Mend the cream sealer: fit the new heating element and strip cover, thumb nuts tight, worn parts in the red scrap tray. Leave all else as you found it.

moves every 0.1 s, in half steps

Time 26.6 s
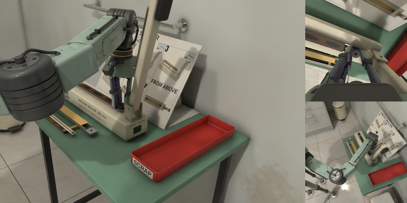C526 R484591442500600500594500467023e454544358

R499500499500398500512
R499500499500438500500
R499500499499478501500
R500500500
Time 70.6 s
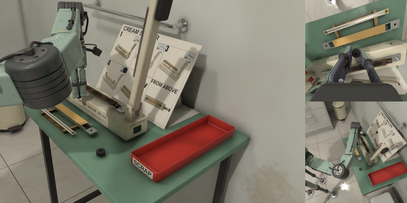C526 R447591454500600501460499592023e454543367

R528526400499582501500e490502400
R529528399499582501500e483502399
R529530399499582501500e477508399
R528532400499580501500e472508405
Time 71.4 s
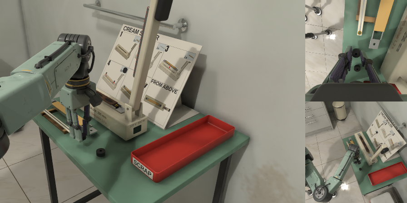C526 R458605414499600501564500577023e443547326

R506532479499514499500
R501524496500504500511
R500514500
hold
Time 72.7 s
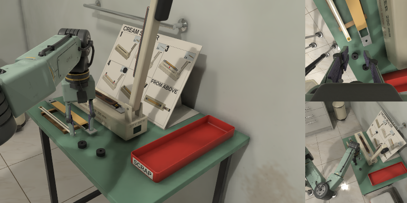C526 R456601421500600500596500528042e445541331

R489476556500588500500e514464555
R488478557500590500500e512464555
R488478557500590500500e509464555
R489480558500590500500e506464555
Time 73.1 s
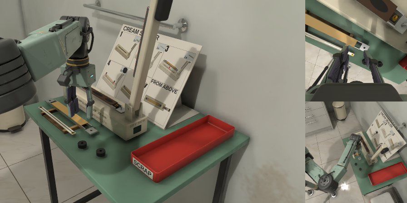C526 R454595434500600500592500462042e448533344

R489480558501588501500e507478554
R489480561503590500500e512496558
R491482560501590499500
R493484560500590500500e509498561
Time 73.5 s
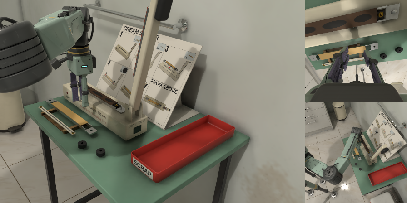C526 R451591447500600500547500412042e450529357

R496486560500588500500e509506558
R496486562501588499500e502494559
R498488561501588499500e499492559
R499490559500588500500e502508557
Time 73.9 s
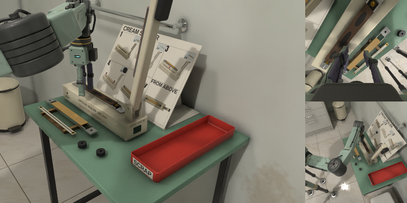C526 R451588460500600500483500401042e451529370

R502494559500588500500
R506496558501580499500
R507500545501556499500
R507506531501532499500
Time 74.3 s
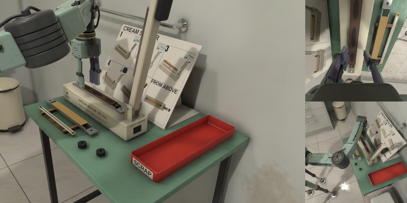C526 R452587472500600499432499426042e450529382

R503506517501514499500
hold
hold
hold
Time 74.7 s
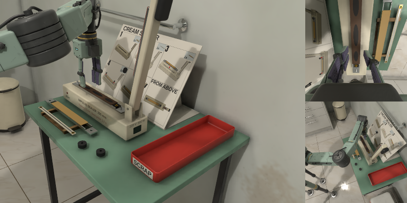C526 R452588474500600500428500431042e450530384

hold
hold
R500510500
R501518501
R500524500e501506499
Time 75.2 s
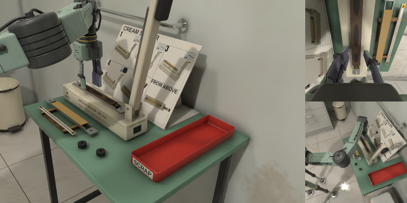C526 R452591475500600500428500431042e450531384

R500522500e501506499
R500518500e503506497
R500514500501500501460e503506500
R500510500501500501460
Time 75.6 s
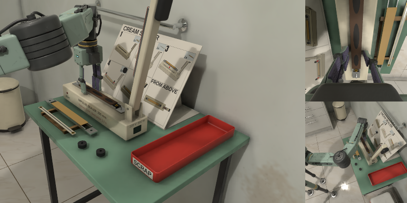C526 R452594474500600500428500431039e450532384

R500506500500500500460
hold
R500498500
R500490500
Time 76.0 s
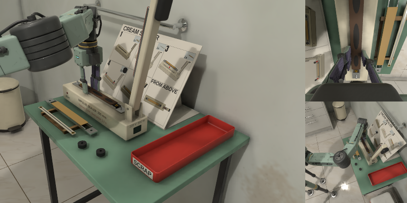C526 R452595475500600500428500431027e450532384

R500482500
R501476499
R500476500
R500480500
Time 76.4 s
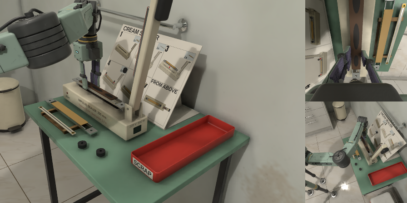C526 R452590475500600500428500431027e450530384

R500486500
hold
hold
hold
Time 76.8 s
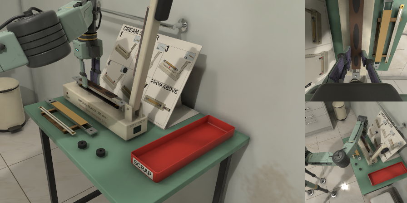C526 R452589474500600500428500431027e450530384

R496478496
R493454488
R488440464
R482442437e502488445
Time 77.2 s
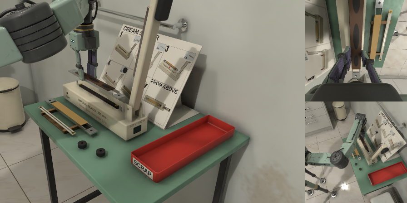C526 R450579469501600501428501431027e449526380

R490456417
R503474404
R514488398
R524496396
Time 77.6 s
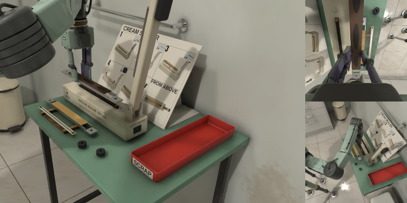C526 R451574448501600501428501431027e449526361

R534502397499498501500e487510406
R541508398497492500500e483514410
R545510405497476500500e479512417
R554512408499460501500e479518423
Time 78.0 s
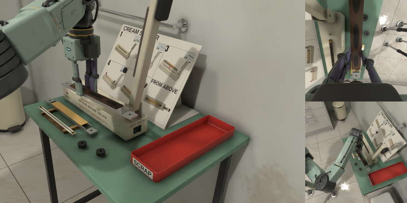C526 R459575429500600501435501424027e446529340

R557514413499452501500e484528435
R564518415497450500500e485536442
R568520421499450499500e486536451
R574520424499450499500e483524457
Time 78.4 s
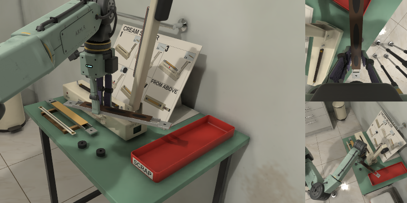C526 R474579409499600501471500404027e442536327

R577522430499450499500e488514472
R581522437499448499500e495522482
R586526446499450499500e504526496
R591526456500452497500e512522511
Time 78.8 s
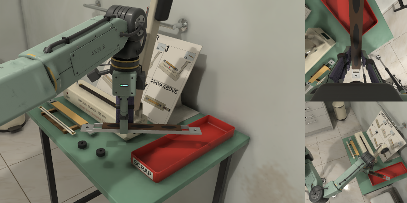C526 R493585395499600500509500400027e441541323

R597528467500450497500e518522522
R597528484500450497500e525516540
R598532504500450497500
R597534522500450497500
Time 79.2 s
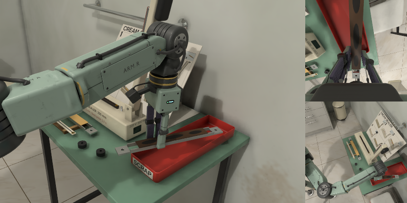C526 R514591393498600501545501411027e447546332

R586532543498452496500
R571530556498456496500
R547528552500472494500
R527524539501488496500
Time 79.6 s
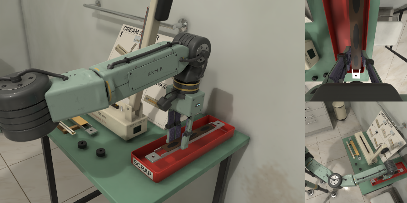C526 R527598402499600500567500426027e453549351

R512512522
hold
hold
hold
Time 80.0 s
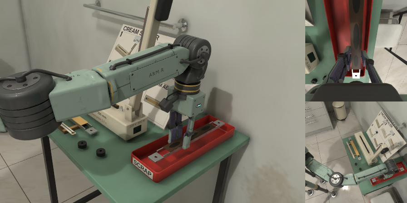C526 R528599404500600500567500426027e454550354

R499514501e501498499
R497530503
R499538504
R500540503
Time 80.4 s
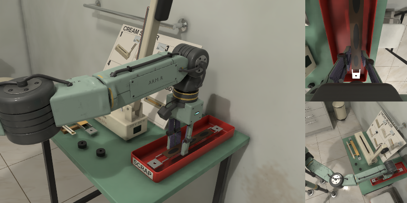C526 R528606405500600500567500426027e454552353

R500532500
R499524499500500500510
R500510500500500500506
hold
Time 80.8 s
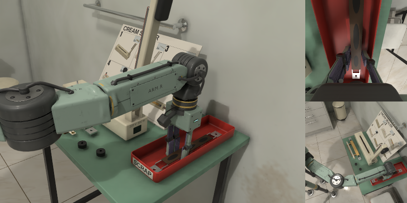C526 R528610404500600500567500426031e454555352

R500500500
hold
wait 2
R500480500
R500460500
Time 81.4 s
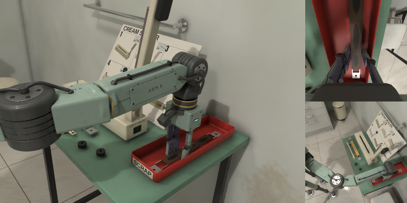C526 R528608404500600500567500426034e454555352

R497454494
R490462488500500500493
R471470470e486482448
R450474453e478484421
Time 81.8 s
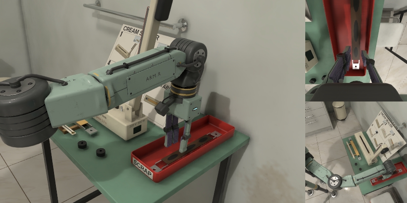C526 R526601402500600500567500426030e453550347

R428476451e467492406
R407478462e463494408
R398478489e467488430
R393480515500504503500e473490450
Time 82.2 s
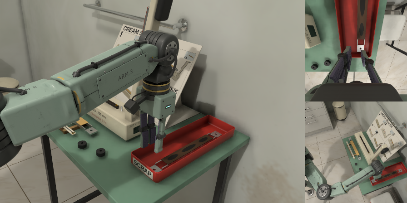C526 R506595394501600500567499426026e445548328

R399482540500516503500e488488481
R407484561500534503500
R417486573500562503500
R425486583500584503500e515476536
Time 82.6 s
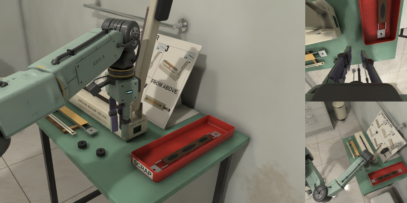C526 R486591405501600500546499411026e444546327

R431488591500596503500e520468552
R436490594501598501500e520466560
R444492595501594501500e519468564
R448490599501594501500e519468576
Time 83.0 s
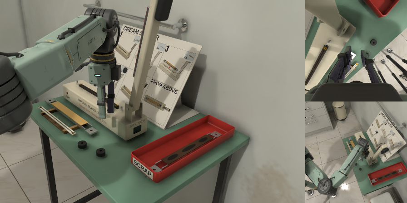C526 R473589423501600500484500401026e448538339

R452492603501592501500e517468584
R455494603501578501500
R458494603503546500500
R464496603501516499500
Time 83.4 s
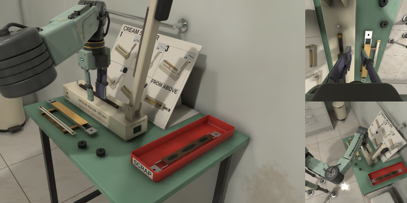C526 R462587448500600500429500430026e451533359

R466500603e504498597
R472502594e499498589
R480504574e497502571
R487506551e496502545
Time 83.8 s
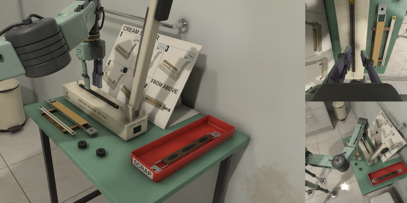C526 R456587467500600499428499431026e451532379

R495506526
hold
hold
hold
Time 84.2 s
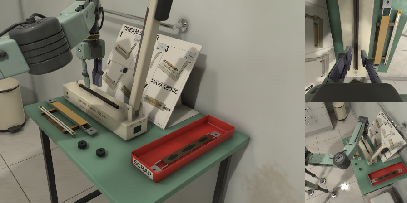C526 R455588472500600500428500431026e451533382

hold
hold
R500510500
R500520500
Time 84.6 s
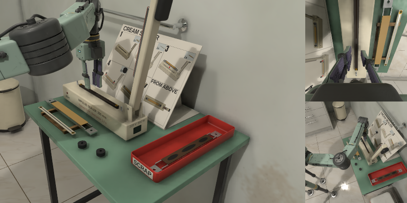C526 R455589472500600500428500431027e451533382

R500524500
R500522500
R500518500
R500514500500500500473
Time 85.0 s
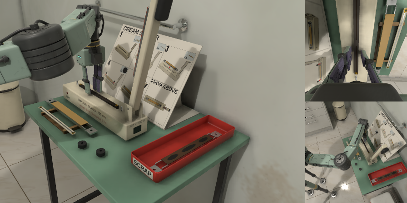C526 R455594472500600500428500431026e452536382

R500508500
R500504500
R500502500
R500500500
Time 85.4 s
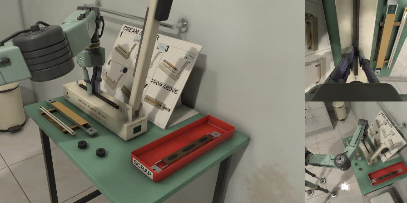C526 R455595472500600500428500431012e452536382

R500490500
R500478500
R500476500
R500480500
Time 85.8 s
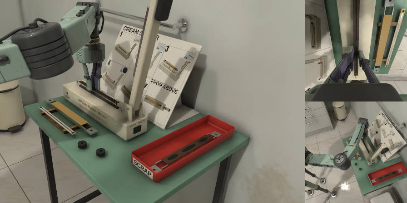C526 R455591472500600500428500431012e452535382

hold
R500496500
hold
hold
R494498478e501492476
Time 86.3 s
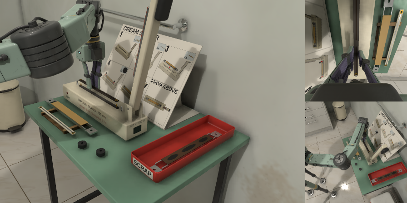C526 R455590472500600500428500431012e452534382

R489496451e501486449
R486496424e502490425
R487500406499494501500e500498407
R492502394500476500500e497508395
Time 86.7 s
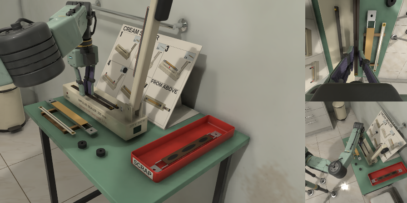C526 R452589457501600501429501429012e452532366

R502502392501458499500e491514390
R515504393504450498500e484522386
R527506402506450497500e478530392
R540508408508452497500e474542399
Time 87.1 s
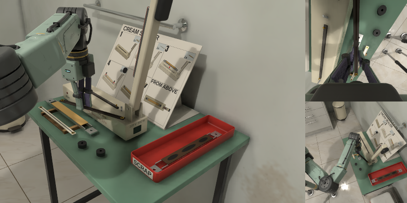C526 R456590431503600506462507408012e448537341

R552508412508452497500e470548403
R564510423511452497500e469544422
R573510434513452498500
R582510445513452498500
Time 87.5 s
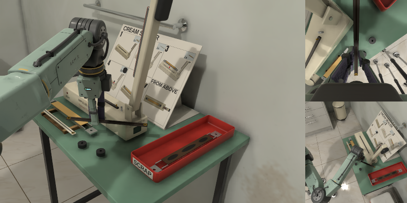C526 R470592415500599517497517401012e442548323

R588508456511452500500
R594510467508452500500e506530505
R598510474508450500500e518514528
R604510483506448500500e528508549
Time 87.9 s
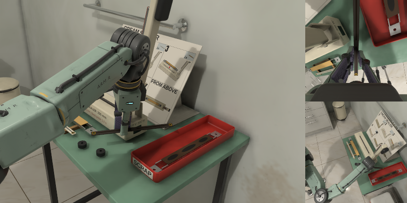C526 R491594408491597522533524409012e443555323

R607510491503448500500e538504571
R603512498501452499500e538494582
R598514504500456497500e537490595
R574514509498470496500e527490580
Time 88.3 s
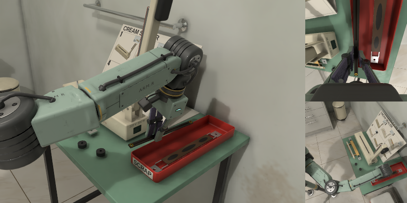C526 R513597407482596520562526426012e451555341

R547512508498486496500
R524506506
hold
R500500503
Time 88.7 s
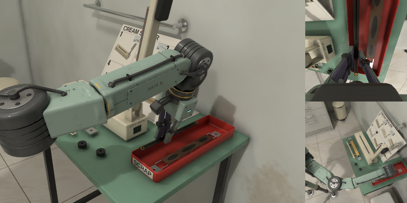C526 R517599408483597519565525428012e453555348

hold
hold
hold
R500514503
R500530503500498500500
